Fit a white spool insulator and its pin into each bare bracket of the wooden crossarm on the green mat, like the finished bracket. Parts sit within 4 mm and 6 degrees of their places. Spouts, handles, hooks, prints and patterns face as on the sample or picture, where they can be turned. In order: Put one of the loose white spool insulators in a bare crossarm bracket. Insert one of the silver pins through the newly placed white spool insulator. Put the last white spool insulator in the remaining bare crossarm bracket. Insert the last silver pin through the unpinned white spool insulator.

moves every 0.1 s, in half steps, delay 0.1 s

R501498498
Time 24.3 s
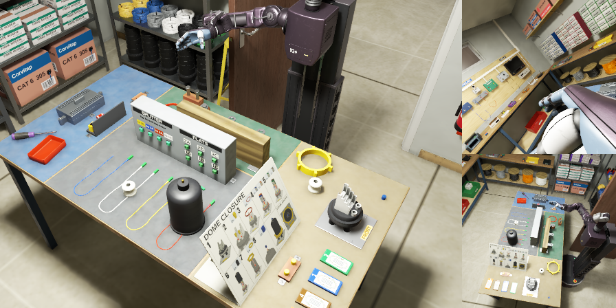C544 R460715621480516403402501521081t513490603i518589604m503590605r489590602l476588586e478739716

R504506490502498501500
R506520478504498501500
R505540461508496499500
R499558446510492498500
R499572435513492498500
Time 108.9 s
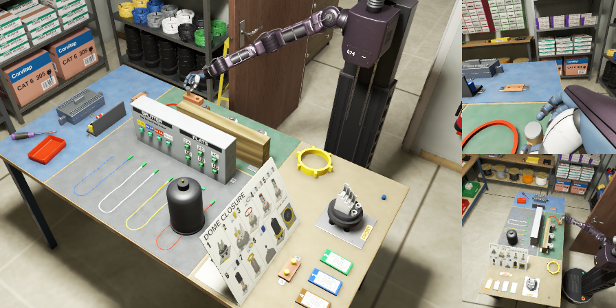C544 R447810685446571454435500576024t513514604i512565605m505537562r492534556l482533550e548759705

Ri500495500
Rt500504500i500496500
Rt500504500i500496500
Rt500504500i500496500
Rt500504500i500496500
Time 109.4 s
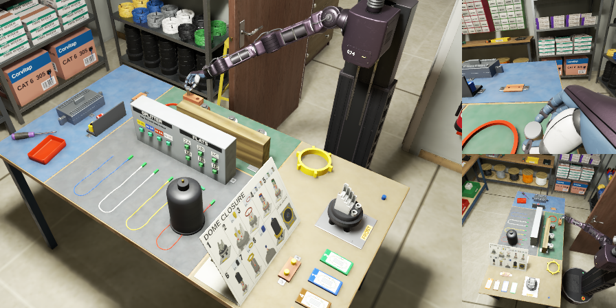C544 R447810685446571454436500576014t513521605i512559605m505537562r492534556l482533550e548759705

Rt500502500i501500500
Rt500506499i501494499m500500499r500500499l501500499
Rt501512496i502487496m500500497r500500497l501500498
Rt501517494i502482494
Rm500500497l500500498
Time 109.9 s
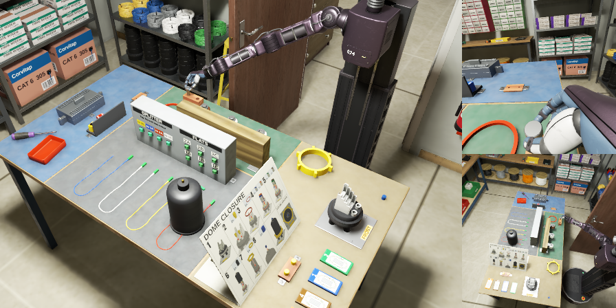C544 R447810685446571454436500576010t513524604i513556605m506537560r492534554l482533549e548759705

Rt502517495m500500497r500500498l500500498
Ri503483495r500500498
Rm500500497r500500498l501500498
hold
Rm500500498r500500498l500500498
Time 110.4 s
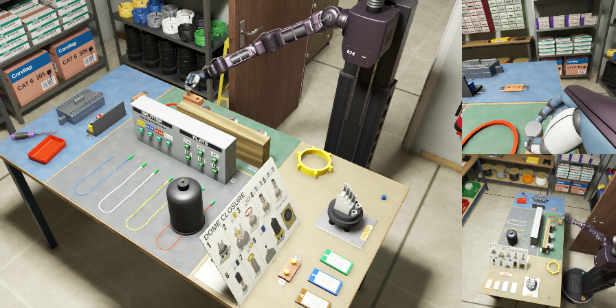C544 R447810685446571454436500576009t513524604i513556605m506537556r492533551l483533546e548759705

Rm500500498r500500498l500500498
hold
hold
R504496502m500501498r500501499l500501499
hold
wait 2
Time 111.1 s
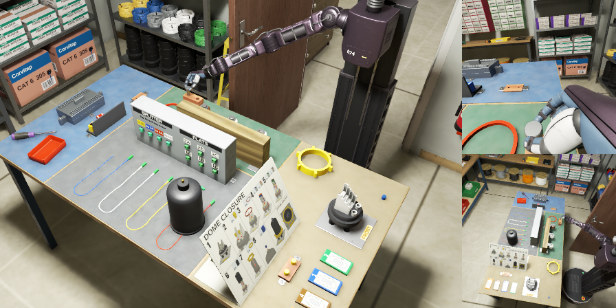C544 R447810686446571454436500576010t513524604i513556605m506538552r492534548l482534544e548759706

R503476499r499501499l500501499
R503454499
R504434500
R506422496
R512412490502498501500r500501499e495454545
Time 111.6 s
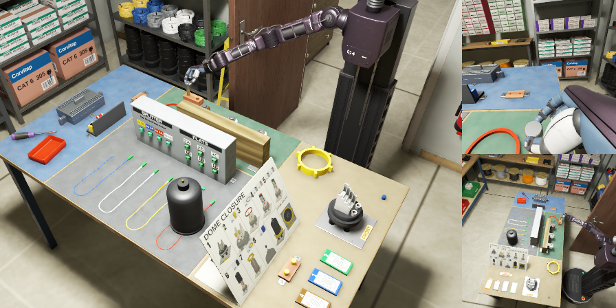C544 R447800686446571454436500577010t513524604i513556605m506538552r491535547l482535543e548756711

R522410480500494500500e494448546
R544432457500488500500e504454549
R567458433500480500500
R580478422500478500500
R582484418500476500500
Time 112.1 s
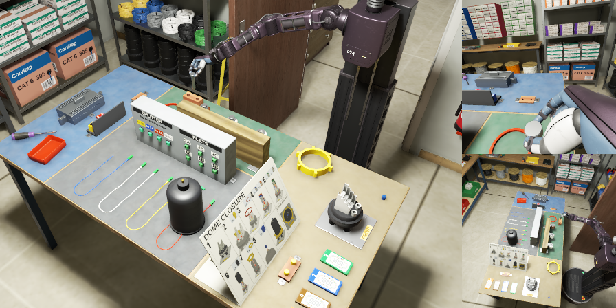C544 R457784675450571450428499570010t513524604i513556605m506538552r491536547l482535543e548745722

R579488419498476499500
R579486419498476499500e503496508
R582486418500476500500
R582488418500476500500
R580488417500474500500e499514488
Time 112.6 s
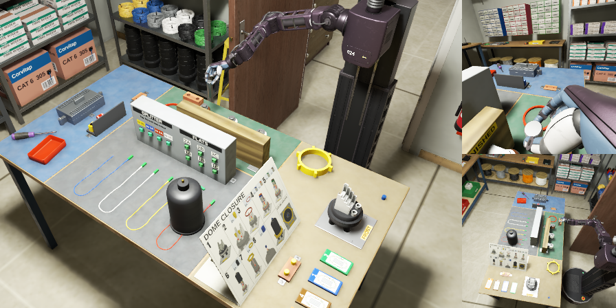C544 R478781655461571441416499554010t513524604i513556605m506538552r491536547l482535543e549744726

R580486417500476500500e498518481
R580486417500476500500e498524477
R579488419498476499500e499530470
R578490421498476499500e499534466
R578492421500476500500e500536460
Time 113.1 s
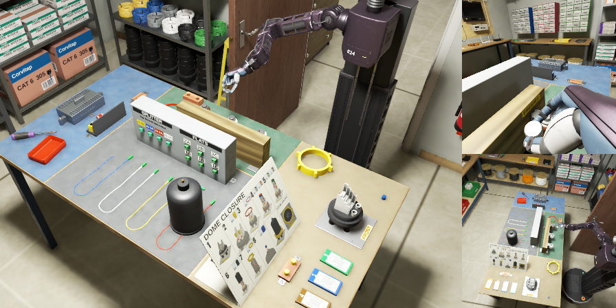C544 R498778633475571434406500535010t513524604i513556605m506538552r491536547l482535543e549751720

R579494419500476500500e501538453
R576496420500476500500t503517494e502538447
R575500423500478500500e505536446
R575504423500478500500e506534445
R574506425498478499500e508532444
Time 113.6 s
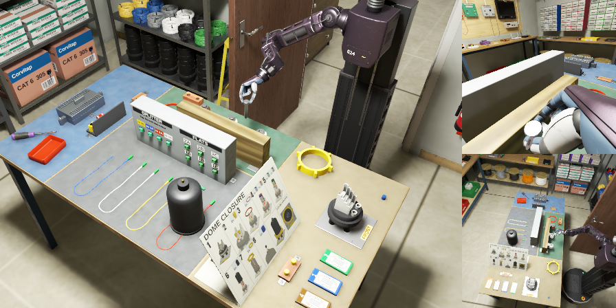C544 R518777613489571431401499515010t514525604i513556605m506538552r491536547l482535543e549761707

R568508431498480499500e511530447
R554506447500484500500
R536504464500490500500
R521502481500494500500
hold
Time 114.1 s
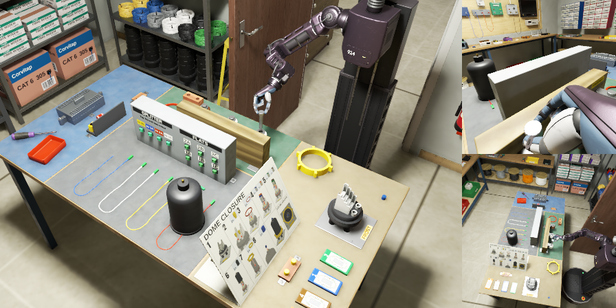C544 R532779599499571430400500502010t514525604i513556605m506538552r491536547l482535543e552768695

hold
hold
hold
hold
hold
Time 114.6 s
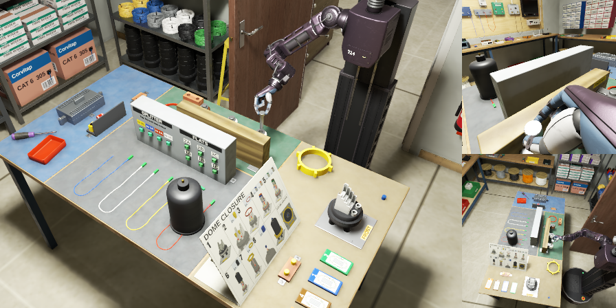C544 R532779598499571430400500501010t514525604i513556605m506538552r491536547l482535543e552768694

R502500501
hold
hold
hold
R502506501
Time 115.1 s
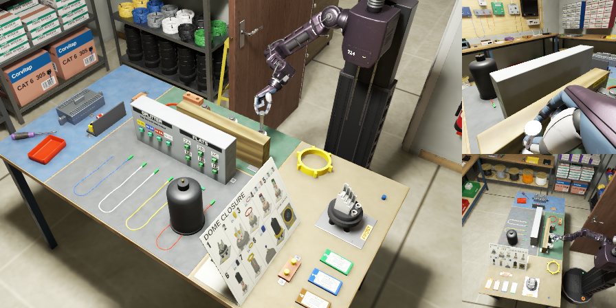C544 R532780599499571430400500501010t514525604i513556605m506538552r491536547l482535543e552768694

R502514501
R502520501
R502522501t501516495
R504526502
R504528502497500501500
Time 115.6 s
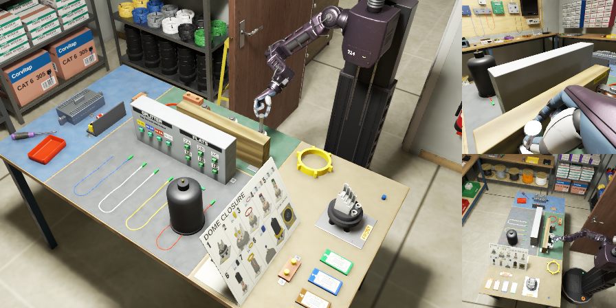C544 R532784599499571430400500501010t514525604i513556605m506538552r491536547l482535543e553769695

R504532502496500503500
R504536502496500503500e512510513
R504542502e511510510
R504546502e514512507
R503546499e515514505
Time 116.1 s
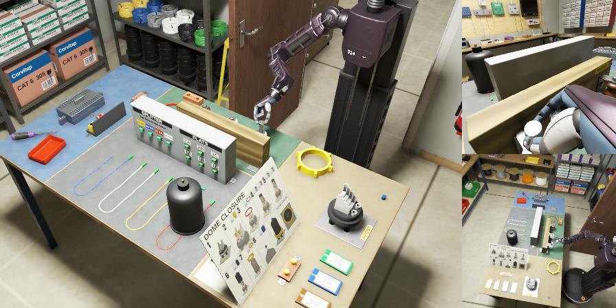C544 R532794599498570428400498501010t514525604i513556605m506538552r491536547l482535543e557772698

R503540499e514512503
R502532501e510510503
R502522501e508506502
R504512500e504504502
hold
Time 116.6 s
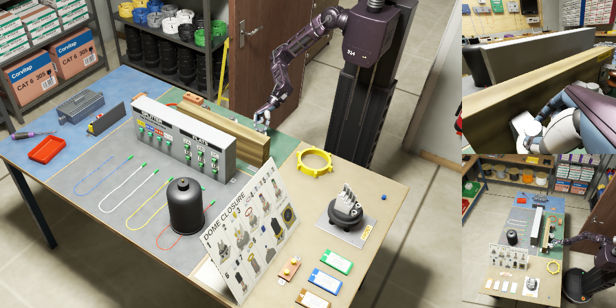C544 R532803599498569428400498501010t514525604i513556605m506538552r491536547l482535543e560775698

hold
hold
R502500501t500512497i502486496
Rt500504499i500495499
R502498501t500499500i500501500
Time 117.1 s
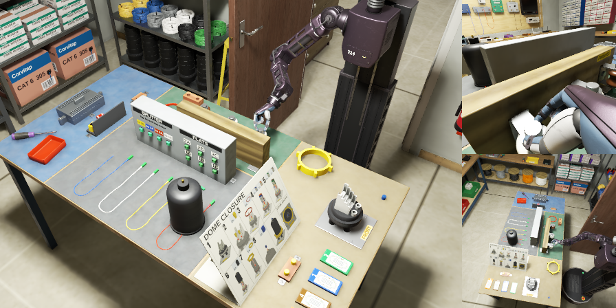C544 R532803599498569428400498501010t514525604i513556605m506538552r491536547l482535543e560776698

R503496504t500497500i500503500
R504484515t500495500i500505500
R503472530t499482500i500517500m500499504r500500503l500499503
R502460553t499482500m500498506r500499503
R503456573m500499507r500498506l501498505
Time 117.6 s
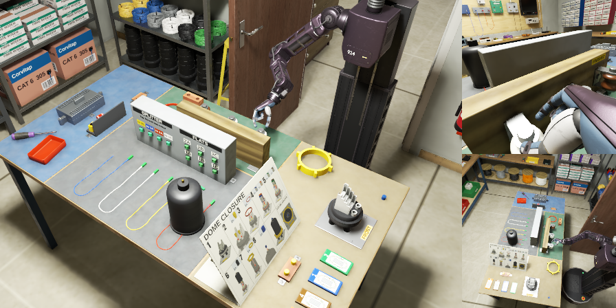C544 R533799604498569428400498501027t514513605i513569606m506537554r492535548l482535544e559774702

R503462591m500500505r500500504l500500503e481436591
R504472594m500500504r500500503l500500502e484426593
R504480576r500500502l500500501e489432575
R505486552l500500501e494448551
R503494524t499500500r500500502l500500501e496470525
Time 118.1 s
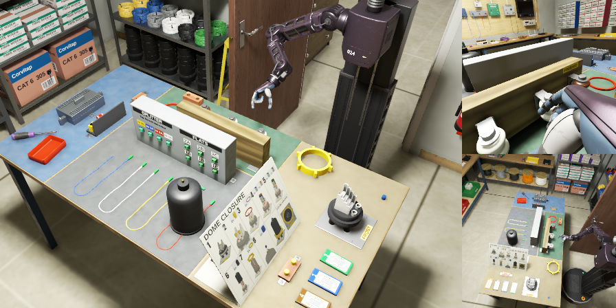C544 R533791625498569428400498501040t513503604i513575606m506536562r492534554l482534548e555759722

hold
R501500498r500500501
hold
hold
Rl501500501
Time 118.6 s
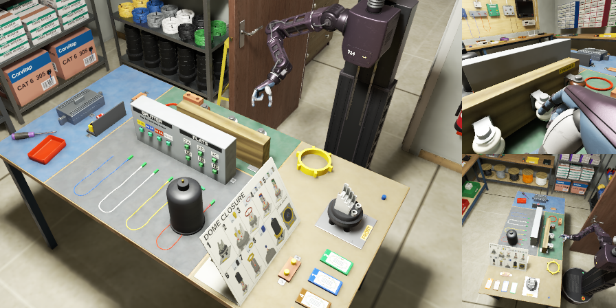C544 R533791627498569428400498501040t512503604i513575606m506536562r492534555l481534549e555755725

hold
hold
Rl500499500
hold
Rl500499500
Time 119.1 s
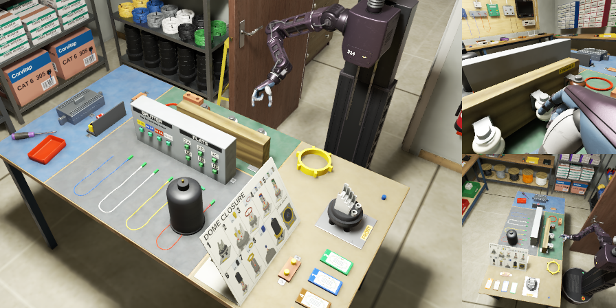C544 R533791627498569428400498501040t512503604i513575606m506536562r492534555l482533550e555755725

done
